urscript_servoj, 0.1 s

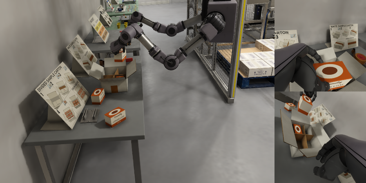R joints 63 -8 56 31 -91 -46, 708 -76 238, 4 11 -99, 48 87 12, 18, tips 15 30 124, 22 63 126, 5 63 125, -11 40 66, -27 38 59. L joints 45 20 93 43 -94 36, 654 284 297, 5 -62 -78, -99 -15 6, 33, tips 14 -13 124, 23 -78 126, 5 -45 62, -12 -43 56, -28 -40 51. Torso joints 415. Base. Camera 77 1800 814, 26 -85 -46, -96 -26 -7
servoj([1.0939, -0.1441, 0.9758, 0.5414, -1.5876, -0.8054]) # right
rq_move(208) # right
set_thumb([0.015, 0.030, 0.124]) # right
set_index([0.022, 0.063, 0.126]) # right
set_middle([0.005, 0.063, 0.125]) # right
set_ring([-0.011, 0.040, 0.066]) # right
set_little([-0.027, 0.038, 0.059]) # right
servoj([0.7901, 0.3413, 1.6274, 0.7552, -1.6347, 0.6198]) # left
rq_move(166) # left
set_thumb([0.014, -0.013, 0.124]) # left
set_index([0.023, -0.078, 0.126]) # left
set_middle([0.005, -0.045, 0.062]) # left
set_ring([-0.012, -0.043, 0.056]) # left
set_little([-0.028, -0.040, 0.051]) # left
set_torso([0.415])
set_base([0.000, 0.000, 0.0000])

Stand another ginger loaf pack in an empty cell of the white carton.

servoj([1.0913, -0.1449, 0.9795, 0.5422, -1.5887, -0.8038]) # right
rq_move(207) # right
set_index([0.022, 0.063, 0.125]) # right
set_middle([0.005, 0.064, 0.125]) # right
set_ring([-0.012, 0.040, 0.065]) # right
servoj([0.8177, 0.3039, 1.5903, 0.7059, -1.6285, 0.6034]) # left
rq_move(207) # left
set_thumb([0.022, -0.052, 0.112]) # left
set_index([0.020, -0.040, 0.112]) # left
set_ring([-0.012, -0.043, 0.055]) # left
set_little([-0.027, -0.040, 0.051]) # left
set_base([0.000, 0.000, 0.0001])
